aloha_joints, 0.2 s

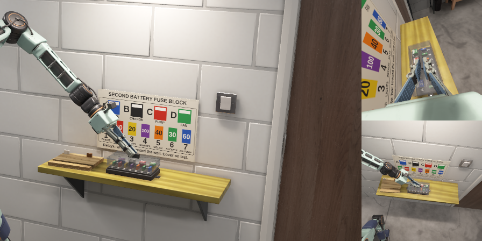R joints 10 67 -49 106 -31 2 -74, 302 -549 825, -16 -72 -67, -98 22 0, 9. Torso joints 348. Base. Camera -1355 -839 1355, 97 6 -23, 8 -100 6
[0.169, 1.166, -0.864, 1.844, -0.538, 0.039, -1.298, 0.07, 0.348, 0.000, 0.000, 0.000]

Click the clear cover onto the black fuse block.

[0.165, 1.172, -0.866, 1.846, -0.536, 0.035, -1.294, 0.00, 0.348, 0.000, 0.000, 0.000]
